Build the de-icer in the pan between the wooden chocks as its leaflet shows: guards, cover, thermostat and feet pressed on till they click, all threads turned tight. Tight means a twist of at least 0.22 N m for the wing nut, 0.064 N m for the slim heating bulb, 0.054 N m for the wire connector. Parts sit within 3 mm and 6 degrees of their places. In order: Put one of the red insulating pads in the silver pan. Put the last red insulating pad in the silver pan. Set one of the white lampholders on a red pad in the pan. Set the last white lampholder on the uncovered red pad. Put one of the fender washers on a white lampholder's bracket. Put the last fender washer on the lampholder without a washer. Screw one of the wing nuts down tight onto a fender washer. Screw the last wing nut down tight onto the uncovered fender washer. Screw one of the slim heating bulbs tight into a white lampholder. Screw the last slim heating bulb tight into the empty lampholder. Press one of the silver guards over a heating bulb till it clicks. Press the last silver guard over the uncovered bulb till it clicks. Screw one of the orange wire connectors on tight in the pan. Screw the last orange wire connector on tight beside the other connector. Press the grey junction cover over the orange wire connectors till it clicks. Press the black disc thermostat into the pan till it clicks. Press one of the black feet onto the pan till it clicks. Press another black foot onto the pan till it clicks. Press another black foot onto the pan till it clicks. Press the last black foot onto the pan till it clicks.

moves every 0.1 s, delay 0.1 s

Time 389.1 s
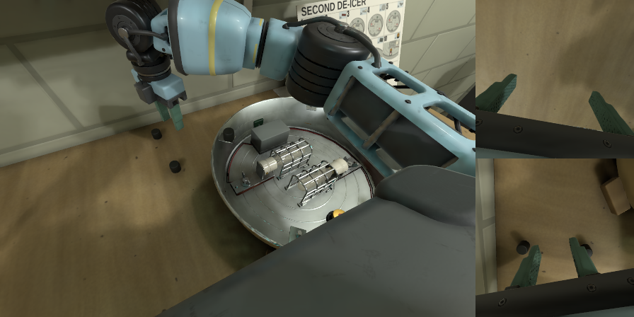C551 R458586345502600501580499440044e531537324 L382569237500600500590500543110e372525161 E474552

R484505508507470497500
R483506508507470498500
R483506508507471500500
R483506509507471500500
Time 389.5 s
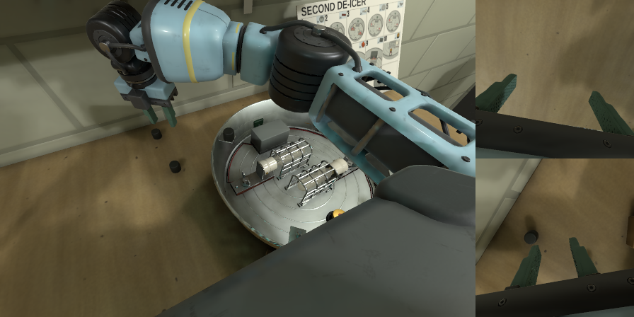C551 R450588350502599513599500488044e522537320 L382569237500600500590500543110e372525161 E474552

R483506509507470501500
R483507507506471501500
R484510506506475502500
R488509504504482502500
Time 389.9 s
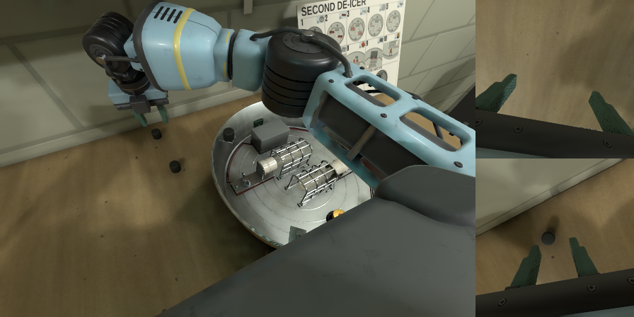C551 R443591353494598521596500527044e520538319 L382569237500600500590500543110e372525161 E474552

R495505502502492501500
hold
R501500500500500500500
hold
